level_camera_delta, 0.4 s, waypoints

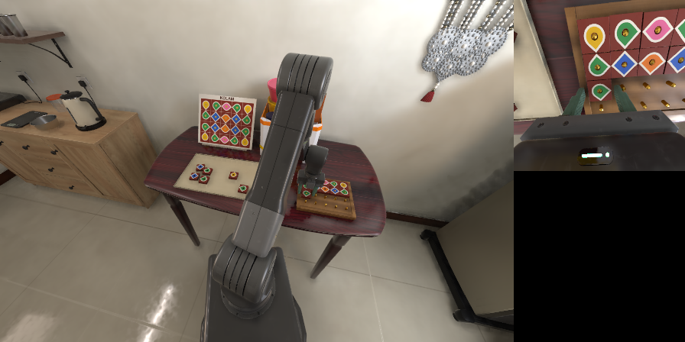R 234 692 541, 0 100 0, 98 0 -21, 54. Base. Camera 733, 0 71 70, 100 0 0

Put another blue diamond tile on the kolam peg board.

R485477504500504500500 B500500500
